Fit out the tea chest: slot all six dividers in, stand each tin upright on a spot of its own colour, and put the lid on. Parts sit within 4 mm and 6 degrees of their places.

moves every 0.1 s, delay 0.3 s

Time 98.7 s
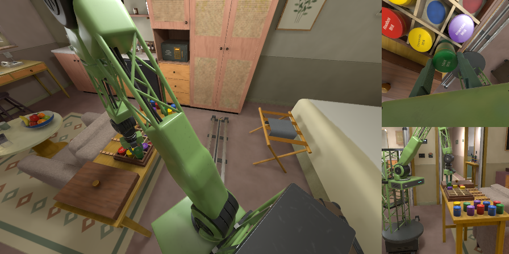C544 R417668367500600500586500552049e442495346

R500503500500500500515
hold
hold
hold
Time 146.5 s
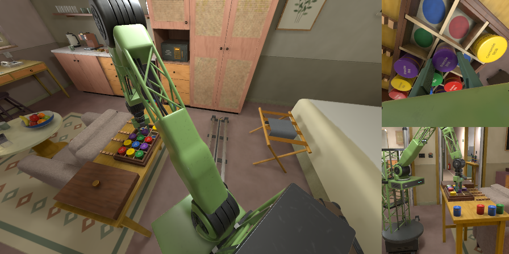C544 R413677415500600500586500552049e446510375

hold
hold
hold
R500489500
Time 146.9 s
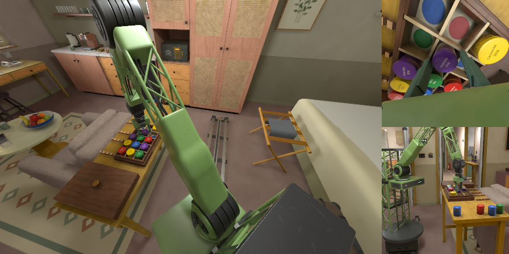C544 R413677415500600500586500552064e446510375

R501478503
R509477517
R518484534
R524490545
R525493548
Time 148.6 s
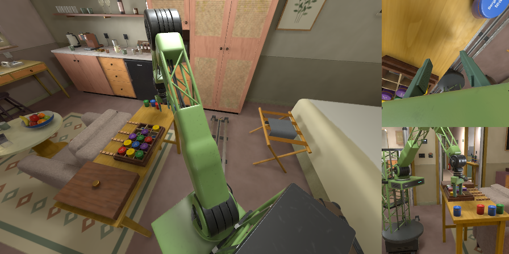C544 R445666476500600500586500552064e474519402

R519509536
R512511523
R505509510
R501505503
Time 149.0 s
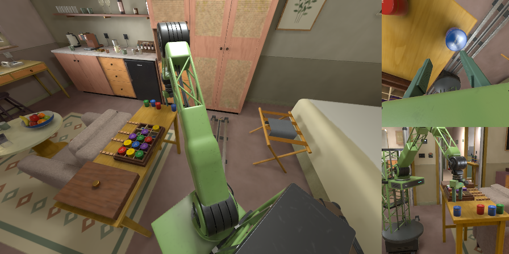C544 R456668497500600500586500552064e481529413

hold
hold
hold
hold
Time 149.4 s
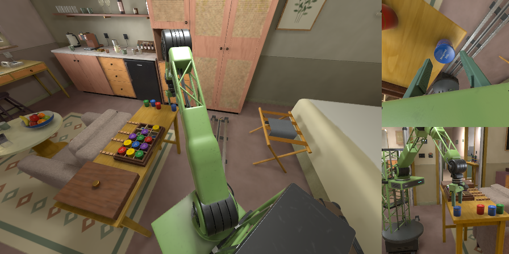C544 R459672504500600500586500552064e483534418

hold
hold
R499500499
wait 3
R500513501
R499524501
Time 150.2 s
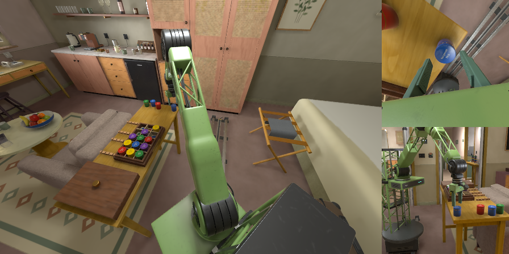C544 R459672503500600500586500552064e483534418

R499522501
R500510500500500500460
R500503500500500500460
R500501500500500500460
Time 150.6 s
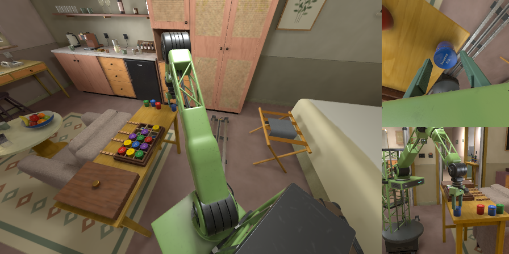C544 R458678503500600500586500552064e482537420

R500499500500500500460
R500499500500500500490
R500500500500500500490
R500499500500500500490
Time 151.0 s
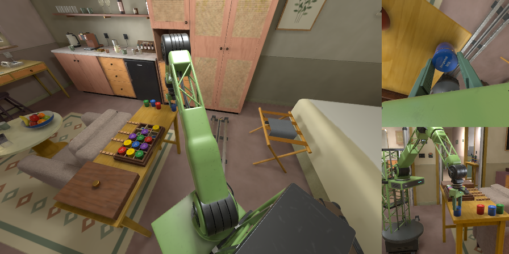C544 R458680504500600500586500552050e482539421

hold
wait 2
R500490499
R499480496
R493477480
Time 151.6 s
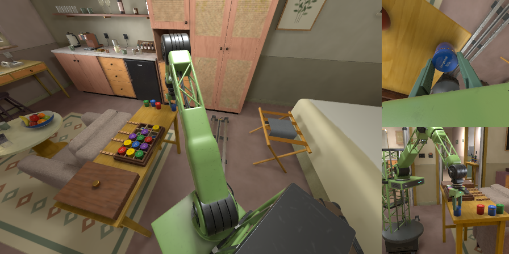C544 R458679504500600500586500552049e482539421

R487483463
R484485452
R484487450
R484489449
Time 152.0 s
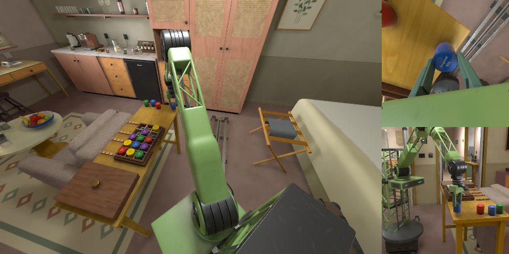C544 R457673500500600500586500552049e482533417

R484489450
R483489450
R483489450
R483489449
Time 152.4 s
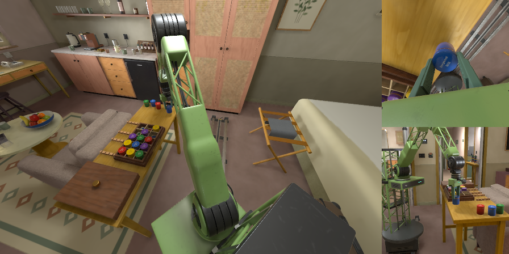C544 R450667479500600501586500552049e477520404

R483489449
R483490450
R484491449
R484494449
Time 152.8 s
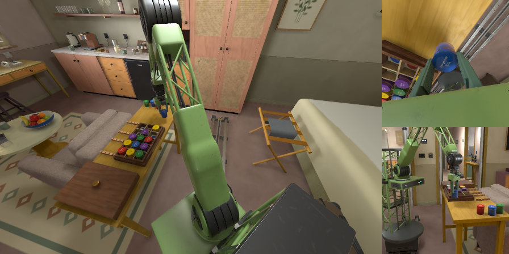C544 R444663460500600500586500552049e473509391

R483498449
R483500449
R484500451
R488503462
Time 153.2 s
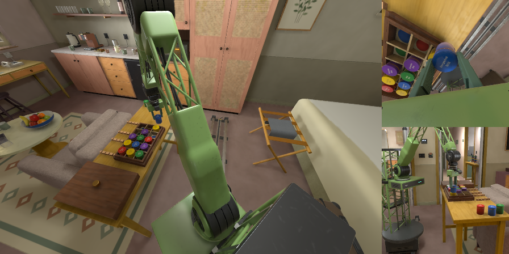C544 R436659435500600501586500552049e468501377

R491508475
R496508488
R498504496
hold
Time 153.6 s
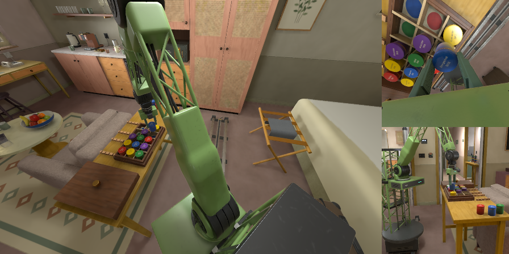C544 R429660415500600501586500552049e463496367

hold
hold
R501509499
R501520499
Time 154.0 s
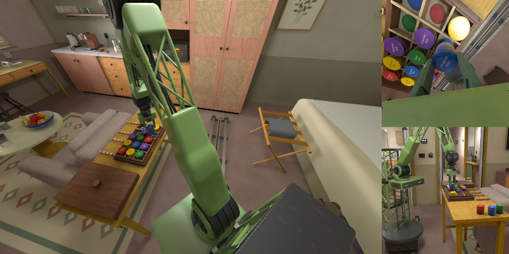C544 R428662412500600500586500552049e461497367

R500530500
R500533500
R500525500
R500514500
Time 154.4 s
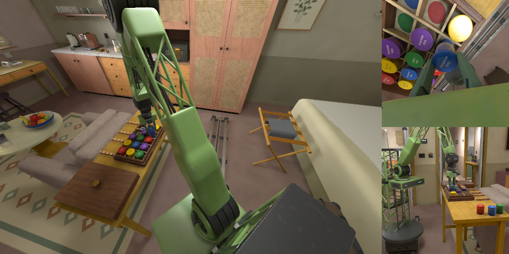C544 R428668412500600500586500552049e459500369

R501505499
R500503500500500500515
hold
hold
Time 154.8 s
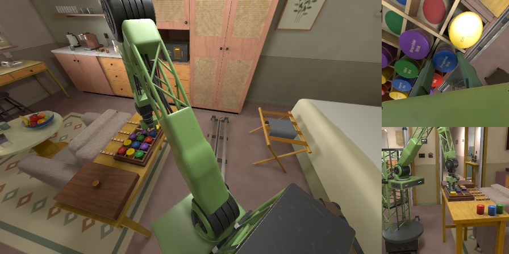C544 R428677412500600500586500552049e454506376

hold
hold
hold
R500488500
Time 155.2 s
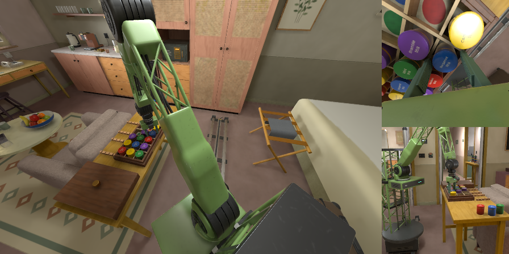C544 R428677412500600500586500552065e454507376

R499477504
R498477520
R496485539
R496491551
R496493555
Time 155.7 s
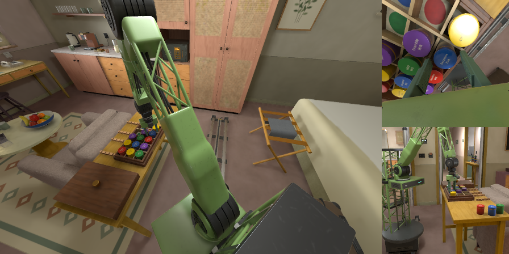C544 R428672412500600500586500552065e456504374

R495496557
R495497557
R496497556
R496499556
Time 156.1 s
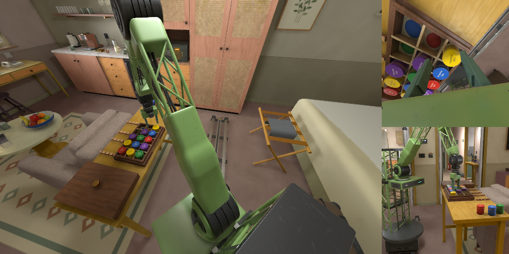C544 R426667432500600499586500552065e460506380

R495499556
R495500557
R495502557
R495502556
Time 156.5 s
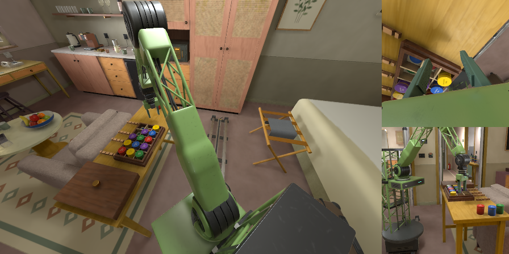C544 R425666453500600499586500552065e461515391

R495503556
R495503556
R495505556
R496506553
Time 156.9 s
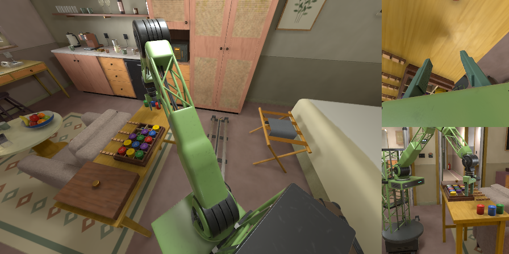C544 R423666481500600499586500552065e461527403

R496509540
R497512525
R499509512
R500505504
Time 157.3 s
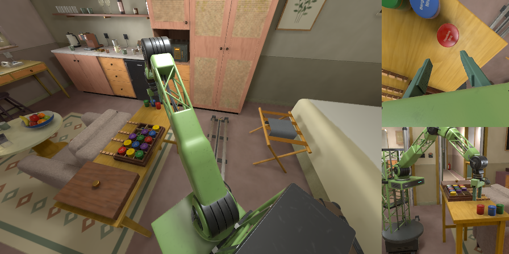C544 R421668505500600499586500552065e461543416

hold
hold
hold
hold
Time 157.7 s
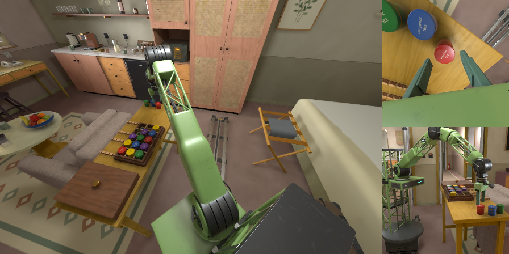C544 R420671512500600499586500552065e460550421

R500513500
R499525500
R499523500
R500510500501500500460
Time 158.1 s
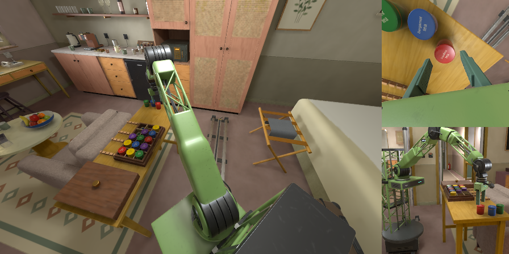C544 R420672512500600500586500552065e460550420

R500501500501500500460
R500501500500500500460
R500500500500500500460
R500500500500500500490
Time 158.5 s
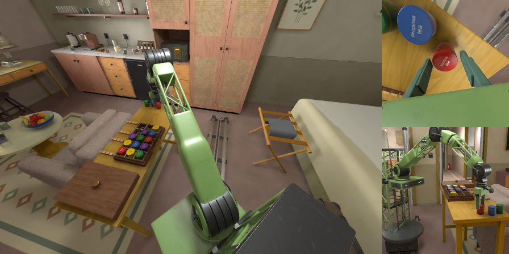C544 R420679512500600500586500552064e459554422

R500499500500500500490
R500499500500500500490
hold
hold
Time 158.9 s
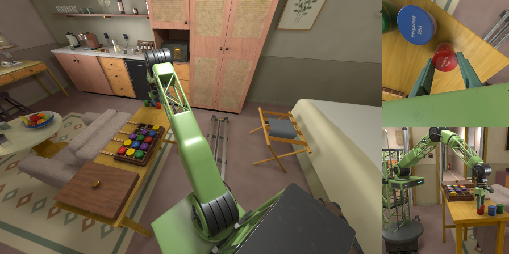C544 R420679512500600500586500552049e459554422

hold
R500490500
R500480496
R500477480
R499481463
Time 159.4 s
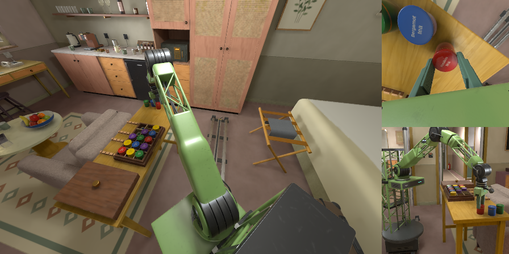C544 R420679512500600500586500552049e459554422

R498483453
R498485449
R498488448
R499488448
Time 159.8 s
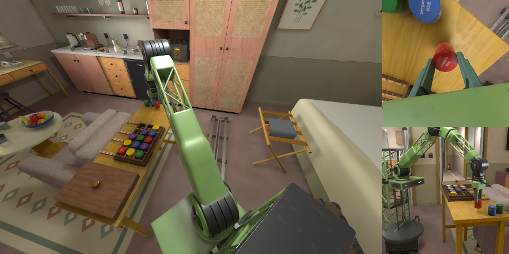C544 R419670501500600501586500552049e460544416

R498489448
R498490448
R498491448
R498492448
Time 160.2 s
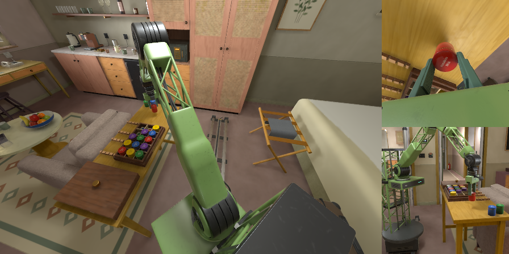C544 R419665479500600501586500552049e459527403

R498493448
R498493448
R499494449
R499496451499500500500
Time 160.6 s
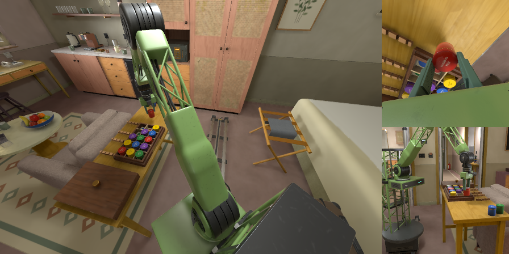C544 R418662459500600501586500552049e458515389

R499502463
R499506477
R499508491
hold
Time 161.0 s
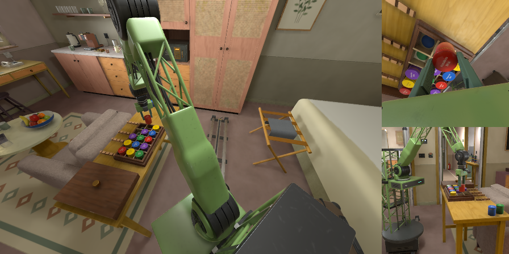C544 R417659435500600501586500552049e457505377

R500501500
hold
hold
hold
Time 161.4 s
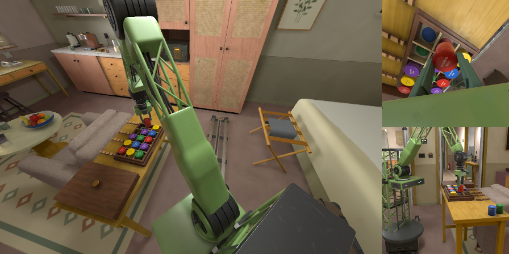C544 R417662431500600500586500552049e456505375

R500513500
R500527499
R500532500
R501527499
R501519499
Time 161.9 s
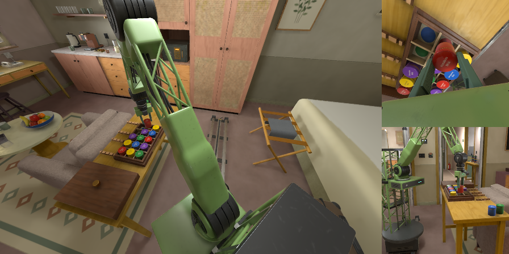C544 R417665431500600500586500552049e455506376

R500512500
R500505500
R500503500500500500515
R500501500
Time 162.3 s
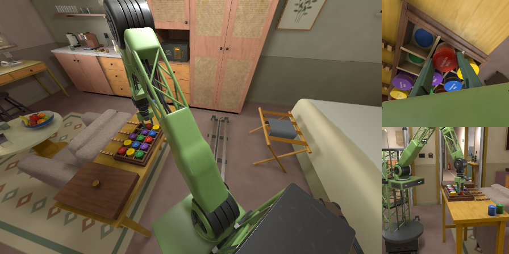C544 R417676430500600500586500552049e451513382

hold
hold
hold
hold
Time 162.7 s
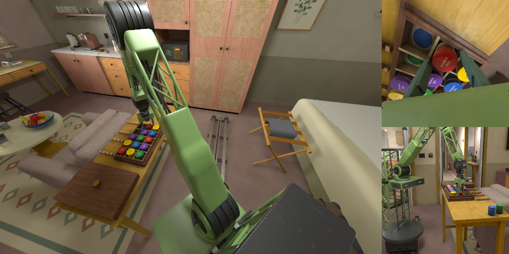C544 R417677430500600500586500552065e451514383

R500489500
R499479503
R494477518500499500500
R489485535500497500500
R486491546500497500500
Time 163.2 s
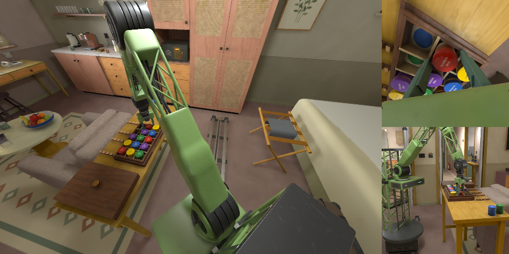C544 R417676430500600500586500552065e451513382

R485493550500497500500
R483496552500496500500
R483497552500496500500
R484497552501497500500
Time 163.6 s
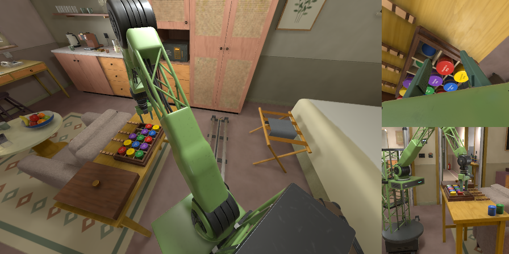C544 R413668443500600500584500554065e453513384

R484499552501497500500
R484499552501497500500
R484501552500497501500
R484502552500496501500
